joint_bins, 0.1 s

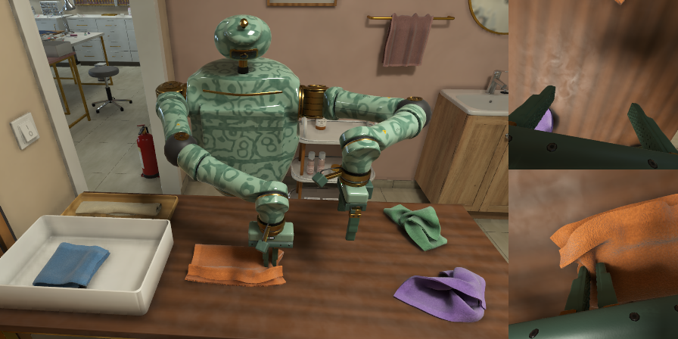R joints 92 -13 -98 52 119 -97 94, 516 104 20, -1 1 -100, 0 -100 -1, 10. L joints 111 55 -98 103 133 -111 -6, 492 291 150, 0 0 -100, -100 -1 0, 100. Torso joints 295. Base. Camera 1153 99 686, -86 -5 -51, -6 100 0

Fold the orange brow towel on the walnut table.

129 129 129 129 129 127 129 17 128 129 129 129 129 130 126 233 128 128 128 128
